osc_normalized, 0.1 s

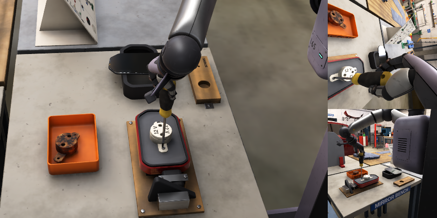R 463 13 236, -29 -12 -95, 39 -92 -1, 26, tips 12 18 104, 20 55 105, 5 56 105, -8 36 47. Base. Camera 665 871 969, -17 -73 -67, -98 18 6

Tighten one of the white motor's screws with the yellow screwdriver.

[0.001, 0.003, 0.002, -0.004, -0.002, 0.356, 0.75, 0.000, 0.000, 0.000, 0.000, 0.000, 0.000, 0.000, 0.000, 0.000, 0.000, 0.000, 0.000, 0.000, 0.000, 0.000]
